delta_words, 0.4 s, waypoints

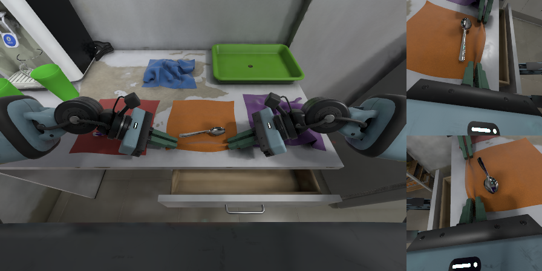R 84 357 203, -81 58 -1, -1 1 100, 8. L -88 357 205, 81 59 1, 1 0 -100, 7. Base. Head 0 57. Camera 495, 0 84 54, 100 0 0

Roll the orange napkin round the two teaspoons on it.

R right 1 down 3 away 3 tipaway 0 close 3 L down 2 away 3 close 3 B500500500 E499499
